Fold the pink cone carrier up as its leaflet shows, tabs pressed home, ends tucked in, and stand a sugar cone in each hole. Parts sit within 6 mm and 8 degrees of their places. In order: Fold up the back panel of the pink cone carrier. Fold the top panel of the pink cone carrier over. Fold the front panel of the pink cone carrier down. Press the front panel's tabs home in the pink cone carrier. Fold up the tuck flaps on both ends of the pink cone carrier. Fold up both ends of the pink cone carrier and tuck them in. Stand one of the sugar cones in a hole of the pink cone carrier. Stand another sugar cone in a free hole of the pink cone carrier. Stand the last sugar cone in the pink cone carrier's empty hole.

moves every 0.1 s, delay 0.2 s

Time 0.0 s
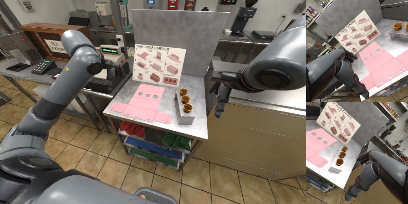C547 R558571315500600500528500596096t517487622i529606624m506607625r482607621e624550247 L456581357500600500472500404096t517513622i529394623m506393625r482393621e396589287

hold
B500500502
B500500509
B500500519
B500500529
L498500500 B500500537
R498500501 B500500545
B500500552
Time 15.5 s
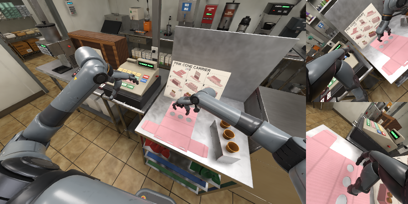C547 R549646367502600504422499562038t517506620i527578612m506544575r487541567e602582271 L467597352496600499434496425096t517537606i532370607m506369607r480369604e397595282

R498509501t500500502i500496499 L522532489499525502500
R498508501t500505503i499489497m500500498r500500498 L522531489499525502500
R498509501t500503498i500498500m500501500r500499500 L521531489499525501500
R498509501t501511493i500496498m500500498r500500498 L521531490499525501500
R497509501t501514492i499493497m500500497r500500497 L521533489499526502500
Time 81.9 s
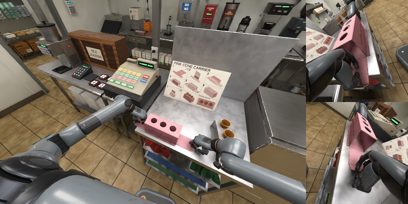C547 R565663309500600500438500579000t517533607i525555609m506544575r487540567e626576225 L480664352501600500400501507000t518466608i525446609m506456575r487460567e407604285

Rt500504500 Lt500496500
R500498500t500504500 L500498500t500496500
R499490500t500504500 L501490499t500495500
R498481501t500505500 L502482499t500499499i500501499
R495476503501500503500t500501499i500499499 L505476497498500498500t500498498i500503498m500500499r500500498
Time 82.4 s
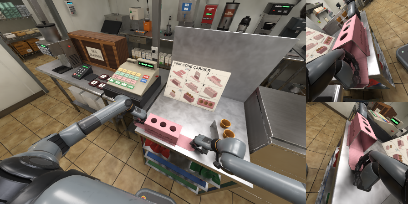C547 R565662309500600500439500579000t517538608i524551609m506544575r487540567e627575225 L481662352501600500400501507000t517461608i524449610m506456575r487460567e406603285

R491473505502500506500t501502498i500497498m500500498r500500498 L508473495496500495500m500500497r500500497
R489474506504500508500m500500497r500500497 L511474494496500492500r500500497
R487477507505500510500i500497499m500500497r500500497 L513477493495500490500m500500497r500500497
R485482508505500509500m500500497r500500497 L515482492495500491500m500500497
R484486509503500506500m500500497r500500497 L516486492496500494500r500499498
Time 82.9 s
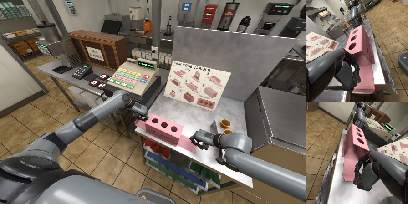C547 R560650311491599505439491579000t517539607i524550608m506544572r487540565e628569224 L485650350509599496401510506000t517461607i524450609m506456572r487460564e405602285

R486491507501500503500r500501498 L514491493498500497500
R489493506e499503507 L511494494m500500499
R493496504e500501505 L507497496
R496498502e500501503 L504498497
L502499499
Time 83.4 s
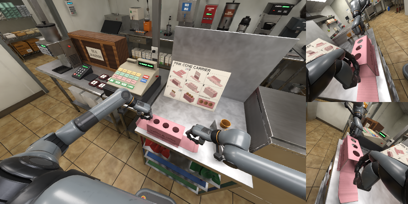C547 R553643315483598508440483578000t517539607i524550609m506544569r487541562e627570226 L492644346517598491402517506000t517461607i524450609m506456569r487459561e406603285

hold
hold
Ri500499499
Rt500501499
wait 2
R503501498t501500500i500500499 L498496500
R507503496t500495501i501507500m500500502r500499502 L495493502
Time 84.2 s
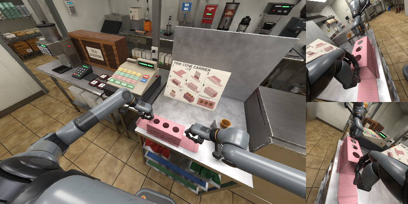C547 R552643316483598508440483578000t517539607i524550608m506544569r487541562e627570227 L493643346517598491402517506000t517461607i524450609m506456569r487459561e406603285

R509503495t500489502i501515501m500500505r500499504 L489495506t500503500i500496500m500500501r500501501
R509504495t500488501i501515501m500500505r500499505 L483499509t500510501i501486500m500500504r500501503
R508505496r500500503 L480504509500500501500t500515501i502481500m500500505r500501505
R507506496t500496499 L481507508501500502500t500514500i501484500m500500505
R507506497 L483509508503500505500t500509500
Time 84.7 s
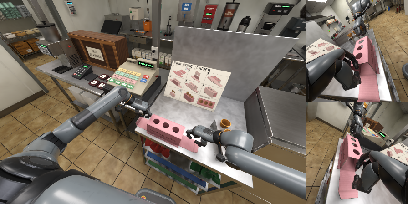C547 R557645313483598509440483578011t517527608i526566609m506544574r487540566e628568224 L486642349516598491402517506006t517470608i525438609m506456572r487460564e404601285

R507507497 L485510507504499508500
R507508497500501499500 L487511506505499509500
R506508497 L489513506505499509500
R505507497499501500500 L489514505503499506500
R505507498499501500500 L489516504502500504500
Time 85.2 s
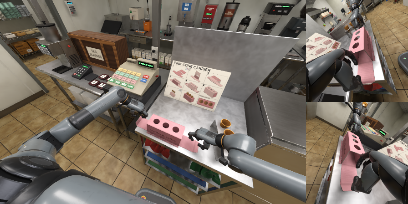C547 R561649312484598509441483579013t517526607i526567609m506544574r487540567e628568222 L477649353502600499400502505019t517478608i526429609m506456575r487460567e403599285

R505507498499502499500 L492519503
R505507497 L498521501t500497500i500503500
R506507497500501499500 L500519500t501498499i500502499
R506508498500501499500 L500516500t501494498i500505498m500500498r500500498
R505508498499501499500 L500514500t500499500i500500501m500500499r500500501
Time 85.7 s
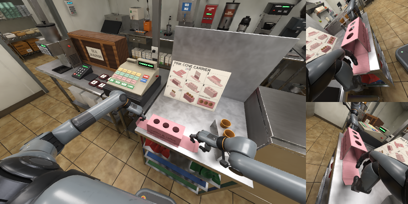C547 R564653310485599508442485580013t517526607i526567609m506544574r487540567e628569221 L475659354500600500400500505016t517476607i526431608m506456575r487460567e404601285

R505508498499501500500 L500513500t500498500i500503500m500500499r500500499
R505509498 L502508499t500501501i500501501m500500501r500500501
R504509498500501500500 L503502498t500497500i500505500
R502509498 L504499498t500496500
R501510499 L503499498i500505500
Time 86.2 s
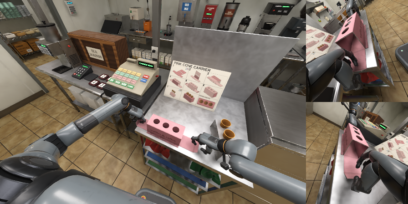C547 R566657309486599507444486581013t517526607i526567609m506544574r487540567e628571220 L475664354500600500400500505012t518474608i526435609m506456575r487460566e405603284

R501510500 L502500499t500497500i500505500
R500510500 Lt500498500i500505500
R500512500 Lt500498500i500505500
R498512500 Lt500497500i500505500
R497508501 Lt500497500i500505500
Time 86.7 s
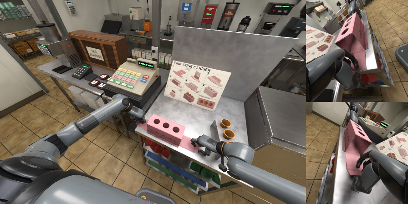C547 R566663309486599507444486582013t517526607i526567609m506544574r487540567e627575220 L476664353500600500400500505003t518469608i525442609m506456575r487460567e406603284

R496503502 Lt500496500i500505500
R495502503 Lt500496500i500504500
R494501503500500499500t500499501 Lt500496500
R495500503499500497500 Lt500498499i500502499
R497499502497500495500t501499502 Lt501495497i500505496m500500498r500500498
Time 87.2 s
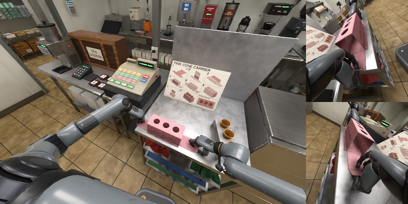C547 R564665310487599507444487582013t517526607i526567609m506544574r487540567e626578221 L476664354500600500400500505000t518465608i524449609m506456575r487460567e406603284

R497498501496500494500 Lt501491494i499509493m500500497r500500497
R498497501496500492500 Lt502489494i499510493m500500497
R498497501496500490500t501501500 Lt502488494m500500497r500500497
R497497501495500489500 Li499510494m500500497r500500497
R497497501494500488500t500502499 Lm500500497r500500497
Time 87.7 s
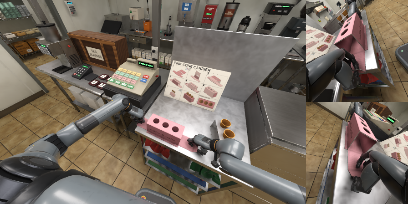C547 R563664311502600499443502582015t517524609i526567609m506544574r487540567e625580225 L476664354500600500400500505000t516464607i524450608m506456571r487460563e406603284

R497496502493500487500 Lm500500497r500500497
R495496503493500487500
R494496503494500488500 Li499510493m500500497r500499497
R494496503
R493496504500500500500t501502499 Lm500500497
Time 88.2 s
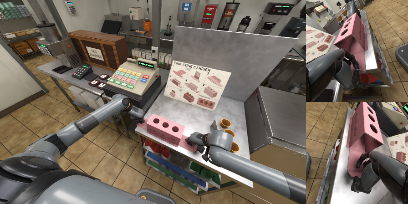C547 R562662311522597489445522581014t517525608i526567609m506544574r487540567e623582234 L476664354500600500400500505000t516464607i524450608m506456567r487459559e406603284

R493497504504504506500 Lt504488494r500499499
R494498504507509511500
R496500503508509512500
R497501503507508511500e501504483
R498502502505505509500
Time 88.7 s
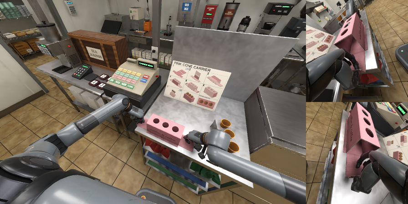C547 R559661314510599494451510587013t518526607i526567609m506544574r487540567e622585230 L476664354500600500400500505000t516464607i524450608m506456564r487458557e406603284

R499501501504503506500t500501500
R499501501502502503500 L500500500
hold
R500500500
Rt500499500
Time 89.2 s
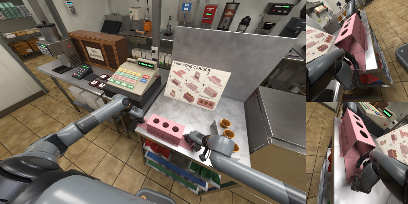C547 R557662314500600500456500590012t518527607i526567609m506544574r487540567e622586227 L476664354500600500400500505000t516464607i524450608m506456564r487458557e406603284

hold
hold
hold
hold
R502502498500496500500i500496500
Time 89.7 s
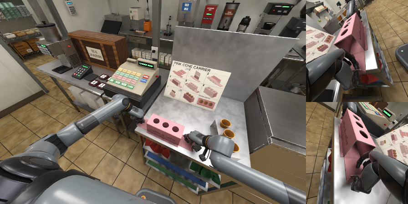C547 R558662314500600500456500590013t517526607i526567609m506544574r487540567e622586227 L476664353500600500400500505000t516464607i524450608m506456564r487458557e406603284

R505504496500492500500i500495500 Lt504490495i499509494m500499499r500499499
R509505495500487500500i500495500 Li499508495
R510504494500483501500t500502500i500500499 Lt504491496
R507501497500488501500t500507499i500497498m500500498r500500497
R503500499i500497498m500500497 Lt504492496i500507495
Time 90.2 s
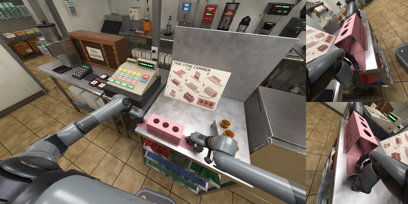C547 R561663312500600500439500579010t517527607i525562608m506544574r487540567e625579228 L476664354500600500400500505000t516464607i524450609m506455563r486457556e406603284

Rt500503500i500496501m500500501r500500501
Rt500502501i500497502
Ri500497501
Rt500503500i500495500
Rt500504500i500495500 Li500506496
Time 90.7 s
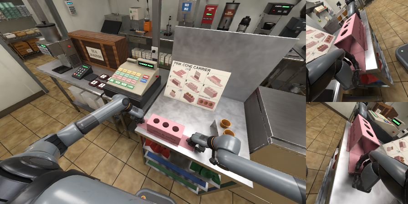C547 R562663312500600500438500578002t517532608i525557609m506544575r487540567e625577229 L476664354500600500400500505000t516464607i524450608m506455563r486457556e406603284

Rt500505500i500495500
Rt500504500i500496500
R500498500t500501499i500499499 L500498500
R499490501t501502498i500497498m500500497r500500497 L502491501
R498482502t501503498i500496497 L503482501
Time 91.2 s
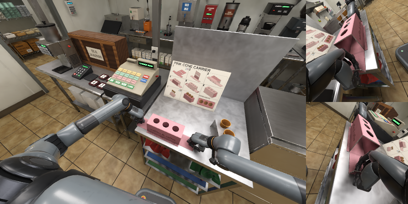C547 R562663312500600500438500578000t517536608i524552609m506544575r487540567e625577229 L476663353500600500400500505000t516464607i524450608m506455563r486457556e406603284

R495476503501500502500t501504498m500500497r500500497 L505475498498500497500
R491473504503500505500t501507497i500495497m500500497r500500497 L509473495497500494500
R487473506505500509500m500500497r500500497 L513475493496500492500
R486477507505500510500t502508497i500494497m500500497r500500497 L514478492495500490500
R485482508504500509500m500500497r500500497 L516482492495500491500
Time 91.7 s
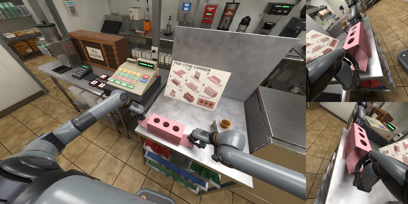C547 R558651314493600504438492578000t517536607i524550608m506544570r487540562e627572228 L480651352507600497400507505000t516464607i524450609m506455563r486457556e404601285

R484486508503500506500m500500497 L516486492496500494500
R486490507502500503500t502508496m500500497r500501497 L514490493498500497500
R489494506m500500497 L511494495
R493497504 L508497496
R496499503m500501498r500501499 L504499498
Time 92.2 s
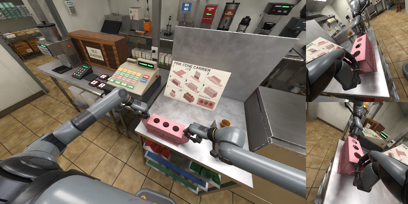C547 R550644318483598509439483577000t517536607i524550609m506544565r487541558e626573229 L488644348517598492402517505000t516464607i524450609m506455563r486457556e405602285

hold
hold
R500500500
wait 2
R501501500 L500501501
R502501499 L499501502
R504502498 L497502503
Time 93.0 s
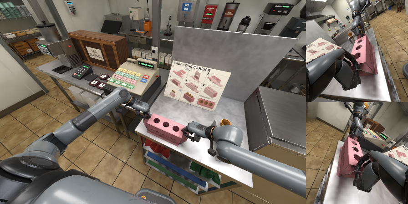C547 R549643319483598509439483577000t517536607i524550609m506545563r486542557e626574230 L489644348517598492402517505000t516464607i524450608m506455563r486457556e405602285

R506504497 L494504505
R511507494499500499500 L489507506500500501500
R515512492498500497500 L485511508501500503500
R516516492497500494500 L484516508503500506500
R515518492495500491500 L485518508505500509500
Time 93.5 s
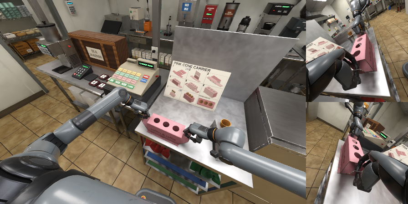C547 R553645316485598508439484577000t517536607i524550609m506545563r486542557e627572228 L485646350516598492401516505000t516464607i524450608m506455563r486457556e405602285

R511519494495500491500 L488519506505500509500
R508517496496500492500 L492517505504500508500
R505511497497500495500 L495511503503500505500t505493497
R503505499499500497500t502506497i500495497 L498505501502500503500t503496498i500503498
Rt501502499i500498499 Lt501499499i500501499
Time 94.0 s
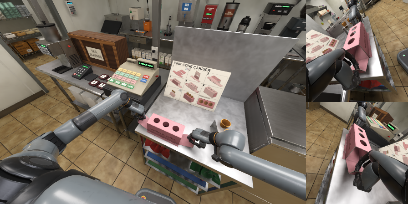C547 R560655313499600500437499578000t517536607i524550609m506545563r486542557e627573229 L478656354501600499400501506000t517464607i524450609m506455563r486457556e405601285

R500499500500502500500t500499500i500501500 L500499499500499500500t499500500i500500499
R501495500500508500500t500498500 L499494500500492500500t499502500i500499500
R501490500500515500500t500497500i500502500 L499490501500484500500t499502500i500498500
R503488498500522500500t500497500i500503500e499509485 L497488502500478500500t500503500i500498500
R505488497501527500500t500495500i501508500m500499502r500499502e498510485 L495488503500474499500t500505500i501493500m500501502r500501502
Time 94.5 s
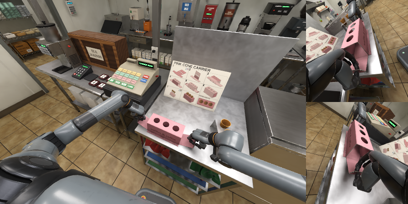C547 R560654313500600500444500583000t516534608i524552609m506545563r486542557e626575226 L478655354500600500400500498000t516466607i524448609m506455563r486457556e403601283

R508491497502528503500t500490500i501515500m500499505r500499505e497512481 L493491505499473497500t501510500i502484500m500501506r500501505
R510496497504527506500t501487501i502517500m500500506r500498506 L492496506498473494500t501513501i502482500r500501505
R512501497505527506500t501489500i501513500m500500506r500499506 L490502508497473492500t501511500i501486500m500500506r500501505
R513505496505526506500t501494500m500500506r500499505 L489506508497474492500t500506500m500500506r500501505
R512510496506523506500t500499500m500499505 L490510507499477491500t500501499m500500505r500501505
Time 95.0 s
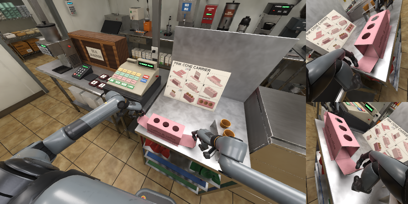C547 R565650312494600505494494600021t517520608i526571609m506544570r487540563e624582215 L474651357508600498416506447020t517480608i526429609m506456569r487459562e400604273

R509513496508520506500i500501500r500500502 L492512505501481491500
R506511497507514504500 L495510503501487493500
R503507498504508502500 L497506502500492496500m500500501
R501503500 L499504501500496498500
hold
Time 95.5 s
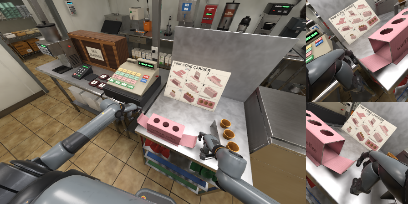C547 R569655310488597519526485595023t517519608i526573609m506543575r487540566e618593205 L471655360522598501437515423022t517481607i526426609m506456574r487460566e402610264

hold
hold
hold
hold
R498501503511502498500 L503502499507498492500
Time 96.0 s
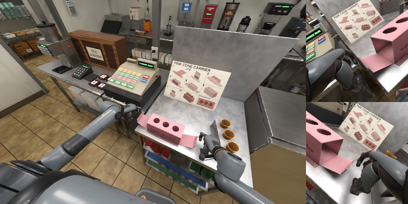C547 R569655310488597519527485595023t517519608i526573609m506543575r487540567e618593205 L471655360522597502438516423022t517481607i526426609m506456575r487459566e402611263

R494503506521505497500 L506504497514496485500
R488505505522507498500e465536476 L510504491515493483500
R483504505519508500500 L513503489512491485500
R483501506513508502500 L514501491506492489500
R486496507507506503500 L514496493501495493500
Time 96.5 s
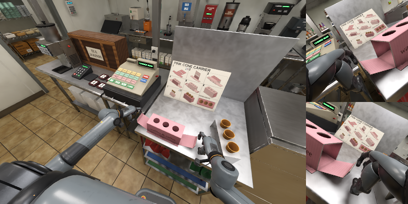C547 R565656314494588547534458584023t517519608i526574609m506543575r487540567e605607196 L475657359542588523452543423022t517481607i526426609m506456575r487459566e407616250

R489492507501500503500 L513491495498500498500
R490490507496495502500 L512489495496505502500t500500501
R488487507495493502500 L513487494495507503500
R486487508495493503500 L515487494494506503500i500500501
R486489508495494503500 L515489494495505502500
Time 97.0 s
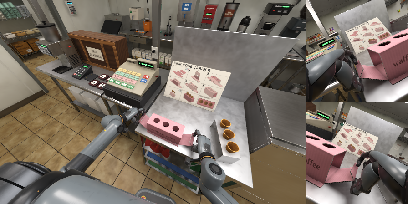C547 R559652317490587549537457583023t517519608i526573609m506543575r487540567e602610199 L482652355545587521454543422023t517481608i526427609m506456575r487459566e409618248

R487491507496496502500 L514492494496504501500
R489494506497498502500e504500515 L512494494497503501500
R491496505498499501500t500499499 L509496495498501501500
R495498502 L505498497
L502499499499500500500t500501499
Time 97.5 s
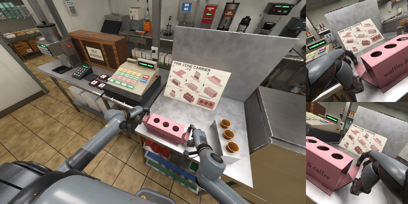C547 R552647321483589541531465588023t517519608i526574609m506543575r487540567e605610206 L489648351544589510447535423023t517481608i526426609m506456575r487459566e410618251

Rt501500500 L500500500i500500499
hold
Lt501500500
hold
R500500501499500500500
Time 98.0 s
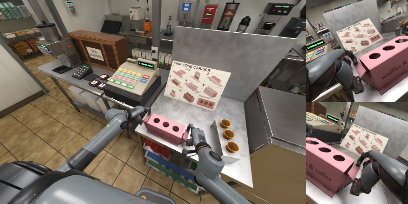C547 R551647321483589541531465588023t517519607i526574609m506543575r487540567e605610207 L489647351544589510447534423024t517482607i526427608m506456575r487459566e410619252

Li500500501
Lt501499500
hold
Rt501501501
Ri500500501
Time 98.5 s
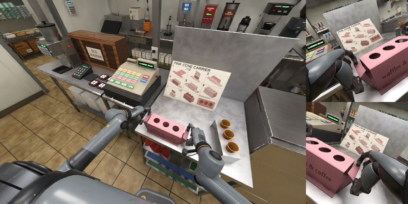C547 R551647321483590541531466589023t517519607i526574609m506543575r487540567e605610207 L489647351544589510447534423023t517481607i526426609m506456575r487459566e410618252

R498501501 L502501499
R495502502 L505501498
R494501503 L507501497
R495500504501502501500 L506501497500498500500
R496500503502503501500t501500500 L504500498501497499500
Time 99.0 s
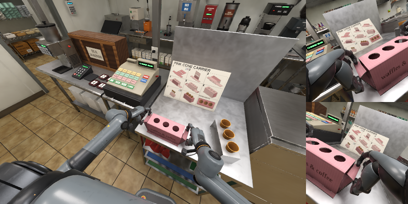C547 R550647322483590541531466589023t517519608i526574610m506543575r487540567e604611208 L491647351544589510447535423023t517481607i526426609m506456575r487459566e411619251

R498500501502503500500 L503500499t501500501
R499500500504503499500i500500499 L502500499503497497500
R498499500507505498500 L501500499505495495500
R498498500509505497500 L501499498507495494500
R497498501509503497500 L502499497508497494500
